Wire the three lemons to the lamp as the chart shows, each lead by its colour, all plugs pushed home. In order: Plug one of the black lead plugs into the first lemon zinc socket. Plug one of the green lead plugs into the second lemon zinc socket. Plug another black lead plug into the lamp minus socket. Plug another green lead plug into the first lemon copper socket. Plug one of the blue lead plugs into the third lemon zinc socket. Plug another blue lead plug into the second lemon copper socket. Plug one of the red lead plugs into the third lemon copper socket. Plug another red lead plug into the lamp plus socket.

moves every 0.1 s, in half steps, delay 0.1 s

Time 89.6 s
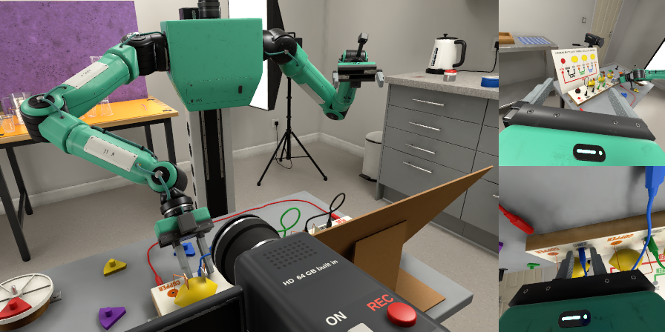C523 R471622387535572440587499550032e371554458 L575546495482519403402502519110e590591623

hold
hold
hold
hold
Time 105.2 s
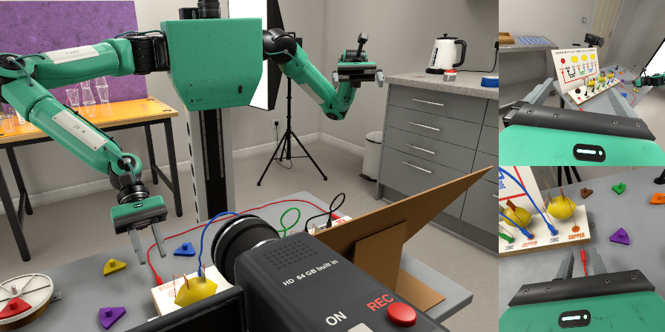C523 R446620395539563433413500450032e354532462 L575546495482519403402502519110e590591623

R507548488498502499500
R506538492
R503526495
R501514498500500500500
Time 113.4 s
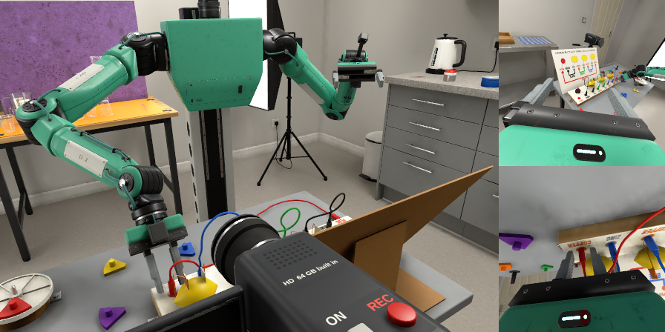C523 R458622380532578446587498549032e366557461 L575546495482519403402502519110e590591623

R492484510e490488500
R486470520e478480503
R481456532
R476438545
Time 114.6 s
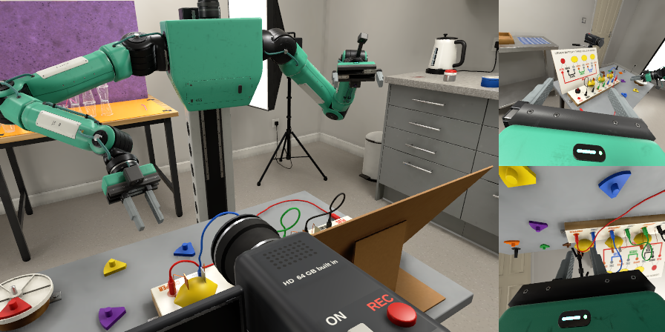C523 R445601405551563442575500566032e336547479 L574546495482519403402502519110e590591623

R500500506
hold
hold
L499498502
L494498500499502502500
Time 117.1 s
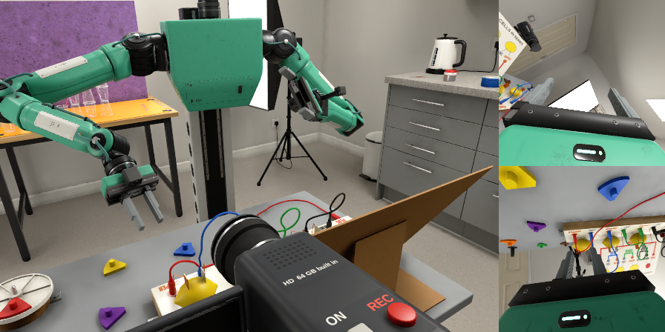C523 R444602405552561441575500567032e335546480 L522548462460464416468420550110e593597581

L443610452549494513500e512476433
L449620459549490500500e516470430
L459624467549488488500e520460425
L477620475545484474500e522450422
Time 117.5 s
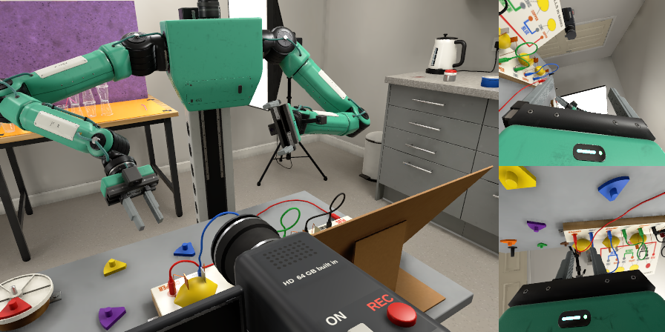C523 R444602405552561441575500567032e335546480 L511572452467493406469407518110e595592567

L498612482542482463500e523444426
R500498502500498500500 L516600490536482456500e522440431
L533588494533484452500e521438435
R500496502500500500500 L548578500532484449500e520436441
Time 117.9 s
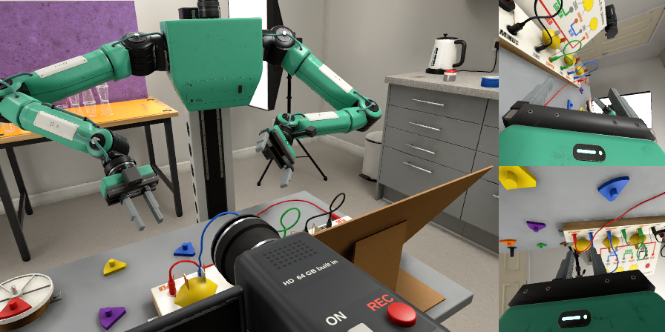C523 R444602405553562442574500567032e335546480 L513594449483527405442419488110e600580553

L559568506531484449500e516438449
L566560510529486450500e514440455
L572552515527486452500e513442460
L574540516526486454500e510446465
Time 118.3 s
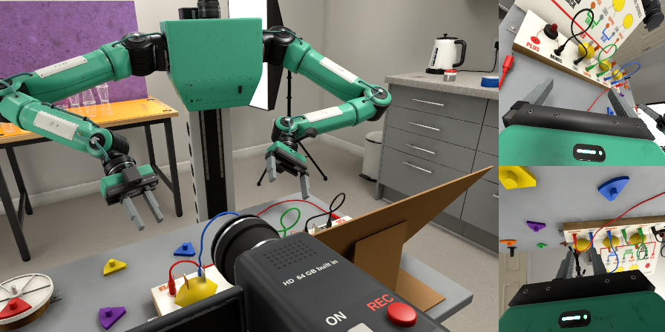C523 R444602405553562442574500567032e335546480 L527608451507548413420450466110e603568544

L575530518524486457500e509450471
L571522519523488459500e508454475
L565516521520490464500e505460478
L558510518517490471500e504466483
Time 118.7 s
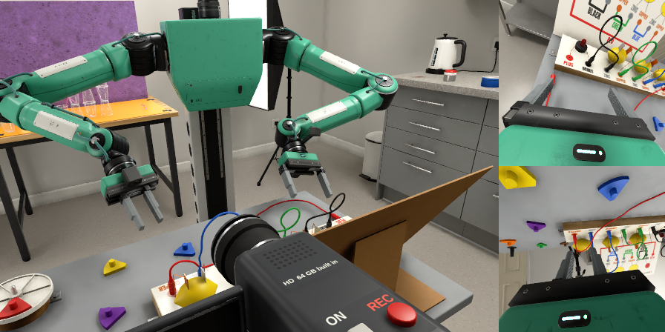C523 R444602405553562442574500567032e335546480 L542613455529556423413481454110e605558539

L549506516515492476500e503472487
L539502515510494481500e501476489
L530500511507494486500e500484492
L518500508504496491500e499492494
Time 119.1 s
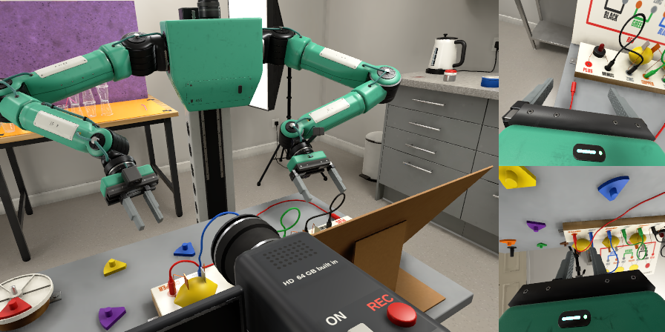C523 R444602405553562442574500567032e335546480 L551614458541557429414498448110e606553537

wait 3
L500498502
hold
L501496504
hold
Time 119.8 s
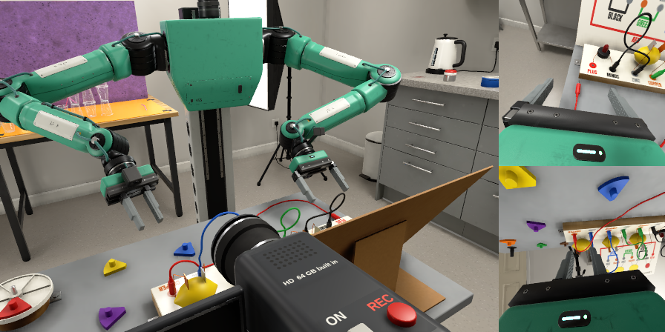C523 R444602405553562442574500567032e335546480 L551614458543557430415500448110e606553537

hold
hold
L502502500500500500491
L504508499500500500467
L507516494
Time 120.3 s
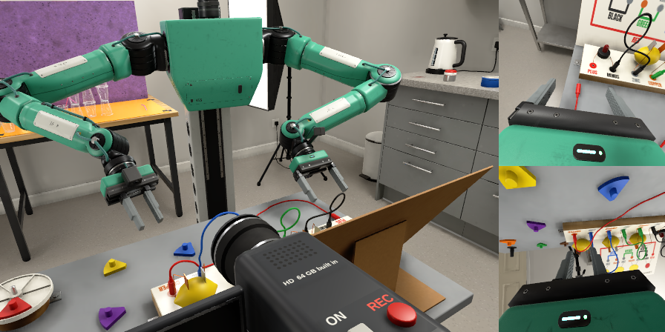C523 R444602405553562442574500567032e335546480 L552615458543557430415500448079e606553537

L510524491500500500471
L510528489
L510530489500500500478
L510530489
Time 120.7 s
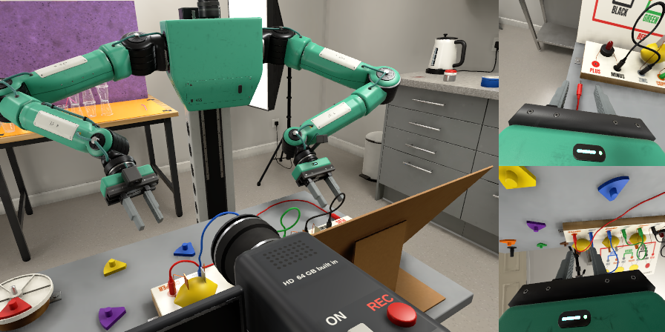C523 R444602405553562442574500567032e335546480 L554621455543557430415500448033e605555537

L510532489
L510528491
L507524494
L503516497
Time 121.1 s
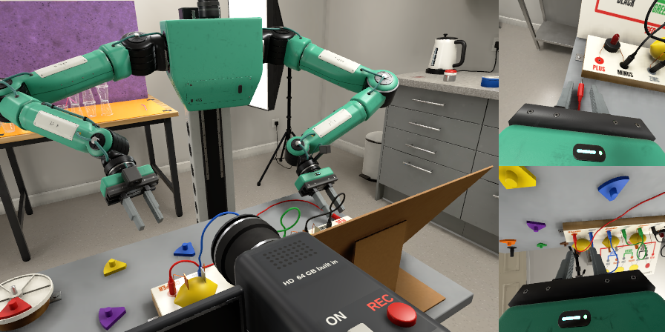C523 R444602405553562442574500567032e335546480 L556627453543557430415500448033e604558537

L502508500
L502502500
hold
hold
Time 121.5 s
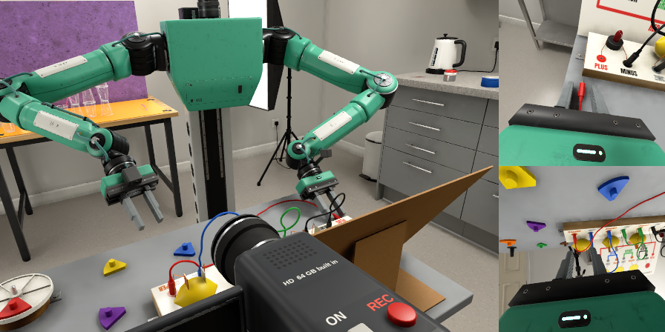C523 R444602405553562442574500567032e335546480 L556628453543557430415500448033e603558537

hold
L500498502500500500466
hold
hold
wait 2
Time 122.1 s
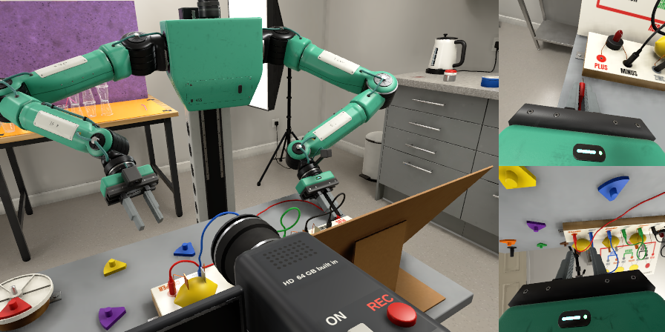C523 R444602405553562442574500567032e335546480 L556628453543557430415500448011e603558537

hold
L499490502
L499482502499498502500
L499472502498494507500
L500466500493488514500
L501466498488478528500
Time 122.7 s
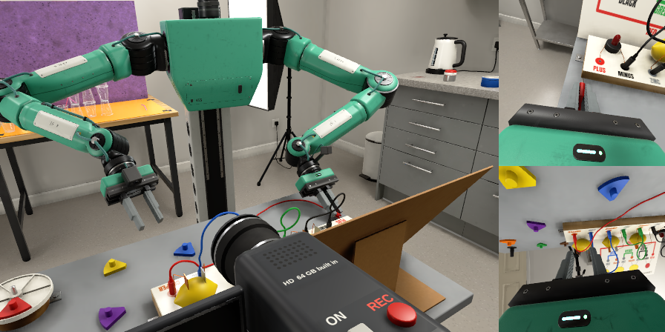C523 R444602405553562442574500567032e335546480 L555624453543558430416497445011e604557538

L502470493484468541500e505506511
L501476487478458551500e500516510
L500482484475452558500
L500488485476450560500
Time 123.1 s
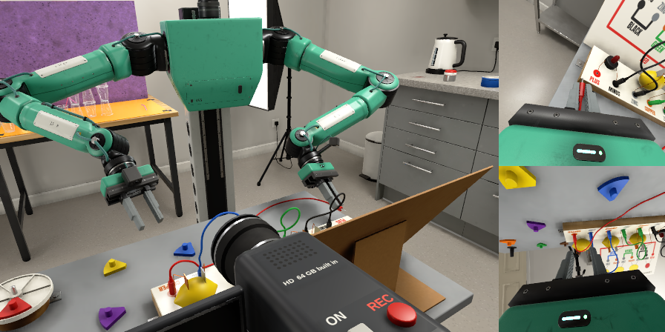C523 R444602405553562442574500567032e335546480 L556619450542562433439465429011e605560540

L502486485476448560500
L502486485475446558500
L500486484475446558500
L500486484477444555500e486530503
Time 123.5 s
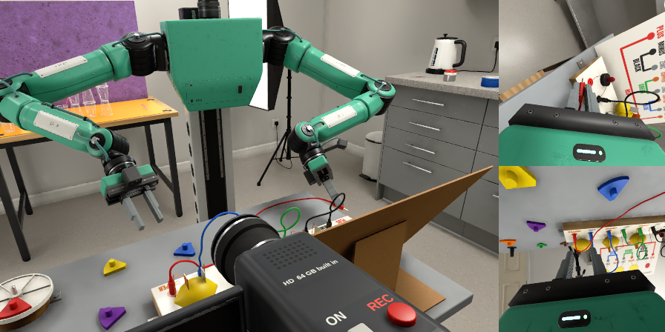C523 R444602405553562442574500567032e335546480 L556616447539567437490435425011e603568543

L502486485477444555500
L502486485479442555500
L502486485479442555500
L502486483478440553500
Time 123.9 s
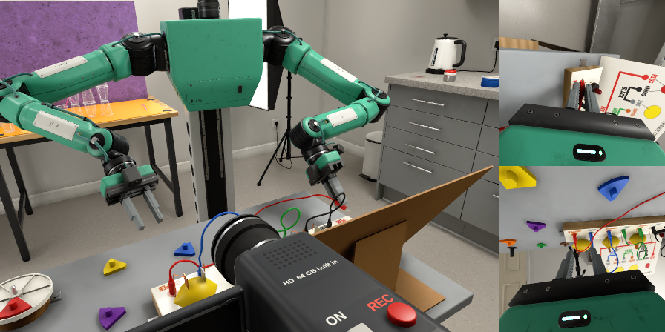C523 R444602405553562442574500567032e335546480 L556614443536572441546431444011e599575544

L502486485480438552500
L500486485480438552500
L502486485482438550500e467532492
L502486485481436548500e464530488
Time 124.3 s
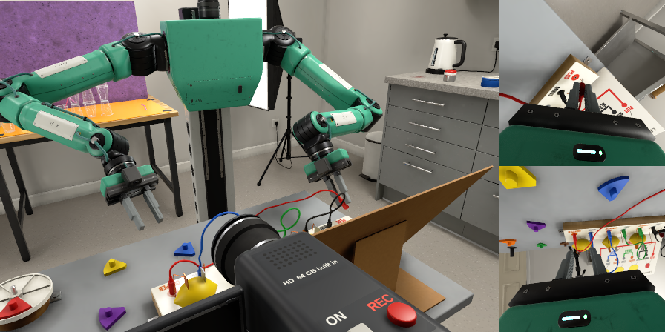C523 R444602405553562442574500567032e335546480 L557611440533577446586452484011e592583543

L500486484481436548500e461532485
L500494485484440543500
L503500487485446539500
L504508491489456530500
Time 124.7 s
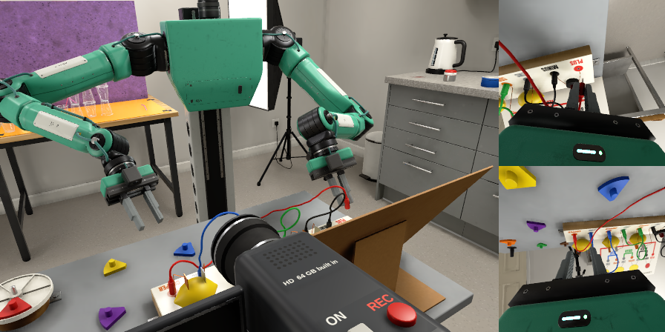C523 R444602405553562442574500567032e335546480 L557610436531581450594483530011e584589541

R501498504 L502514493491468521500
L503516495495480514500
L502514500498490507500
L502506501
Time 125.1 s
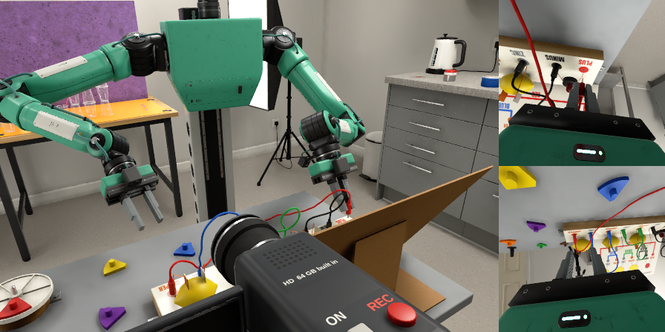C523 R444602405553562442574500567032e335546480 L557613434529583452587498550011e580593541

hold
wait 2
L500500502
L499504504499500502500
L500508506497500505500
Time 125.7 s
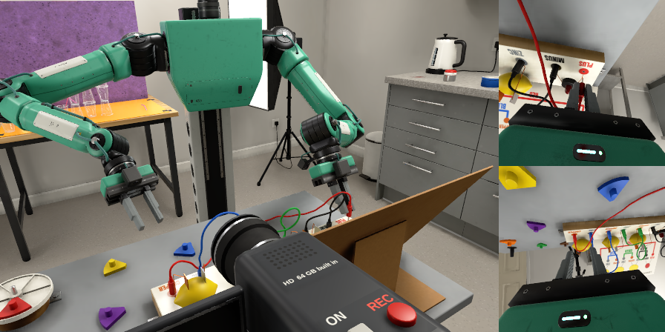C523 R444602405553562442574500567032e335546480 L557614434529583452587498550011e580593541

L500510506
L501508504497500503500
L501510504498500500500
L501510504
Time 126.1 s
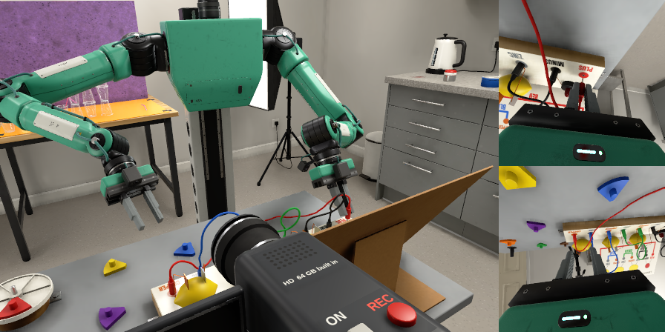C523 R444602405553562442574500567032e335546480 L557616435527583451587501550011e580595544

L500510502
L500508502
L500510502
L500510502
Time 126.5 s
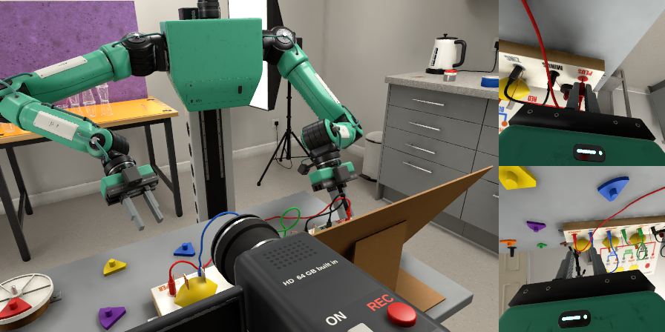C523 R444602405553562442574500567032e335546480 L557618435528582451587501550011e580595544

L500512502
L500516502
L500514502
L500518502
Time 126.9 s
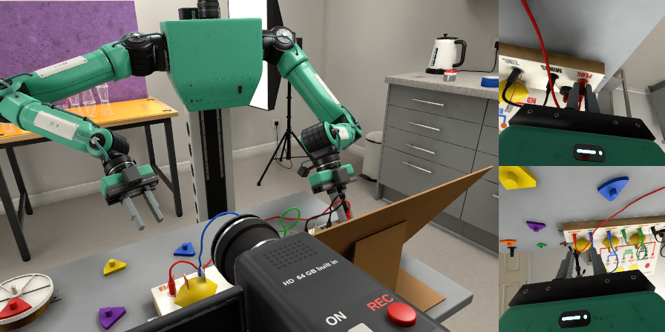C523 R444602405553562442574500567032e335546480 L557620435528582450587501550011e579596545

L500520502
L500524502
L500520502
L500520502
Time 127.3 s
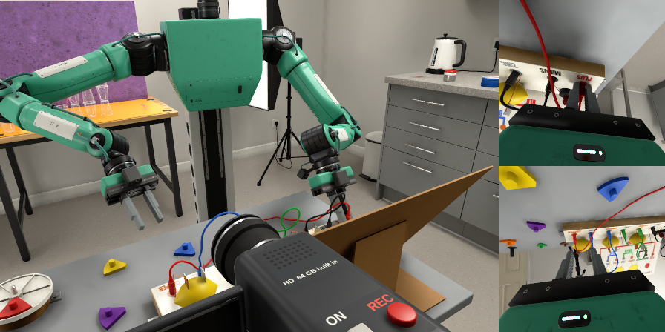C523 R444602406553562442574500567032e335546480 L557621435528582450587501550011e579596545

hold
hold
L500510502
L500502502503500503521
hold
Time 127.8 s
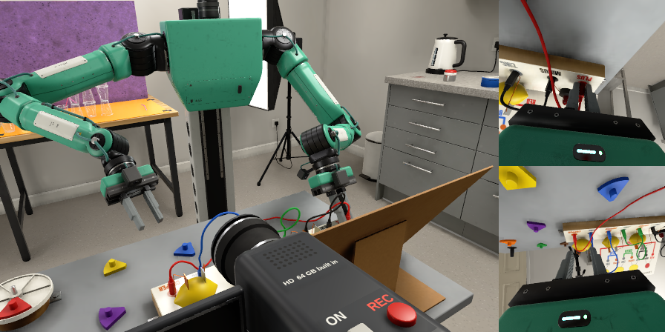C523 R444602405553562442574500567032e335546480 L557621435528582450587501550013e579596545

L500500502
hold
L501496504
hold
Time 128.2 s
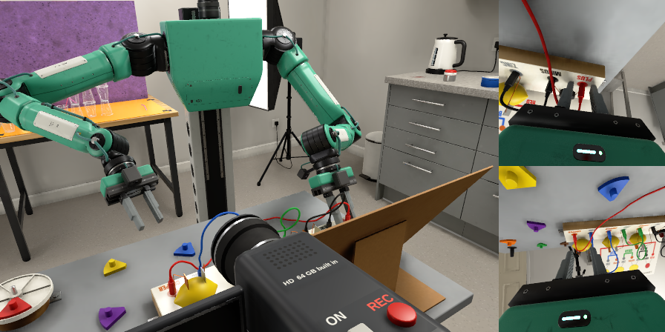C523 R444602405553562442574500567032e335546480 L557621435527582451587501550032e579596545

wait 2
L499492504e505494497
L497484511
L490470519
L484454529
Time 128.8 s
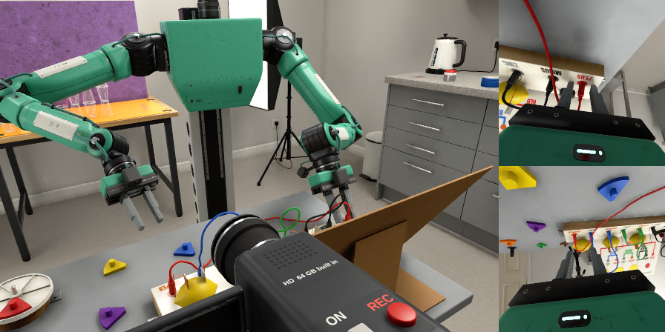C523 R444602405553562442574500567032e335546480 L556619436527582451587501550032e580596545

L479434540
L476422551
L470418561
L465422566e507490494
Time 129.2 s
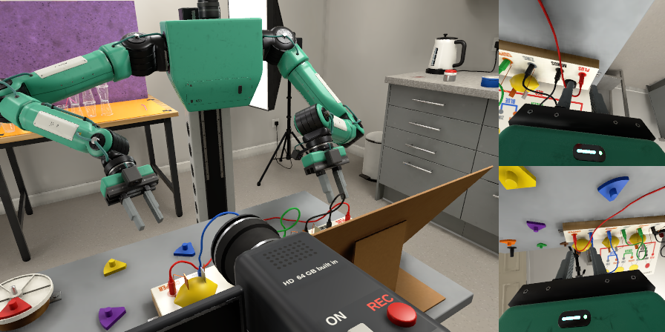C523 R444602405553562442574500567032e335546480 L552606445527582450587502550032e582595546

L463434567e505492495
L467450564
L475468549
L484482533
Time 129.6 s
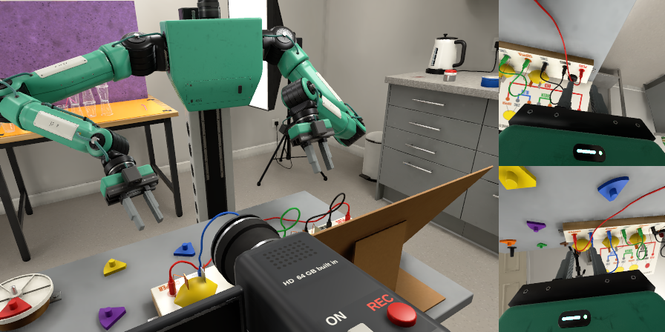C523 R444602405553562442574500567032e335546480 L544593458527582450587502550032e583594545

L492494516
hold
hold
hold
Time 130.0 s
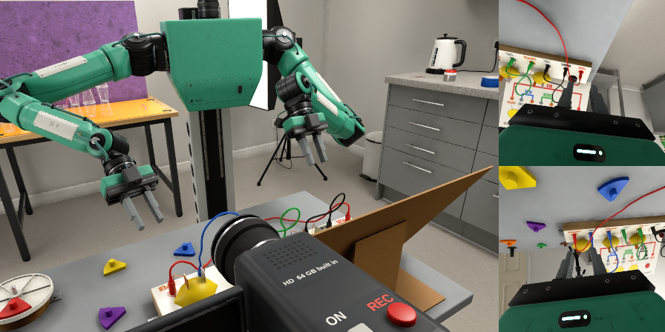C523 R444602405553562442574500567032e335546480 L542592461527582450587501550032e582594545

hold
hold
hold
hold
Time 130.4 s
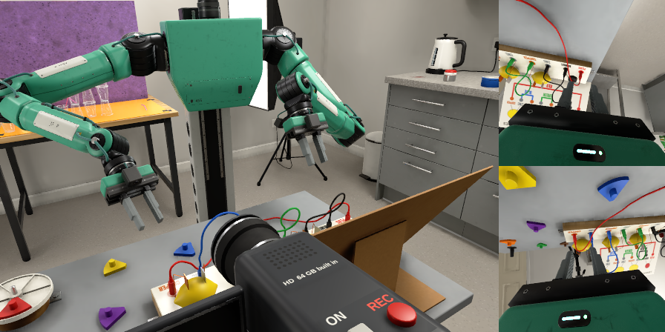C523 R444602405553562442574500567032e335546480 L542592461527582451586501550032e582594545

hold
hold
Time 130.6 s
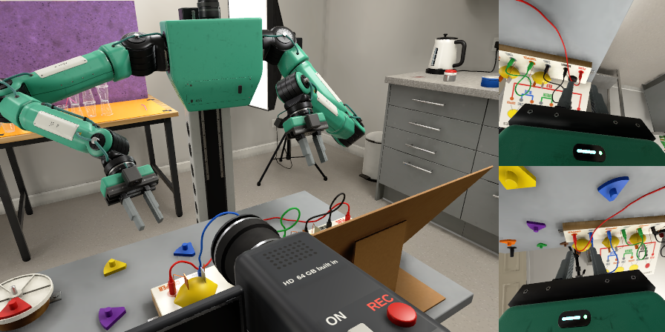C523 R444602405553562442574500567032e335546480 L542592461527582451587501550032e582594545

L501498504
done
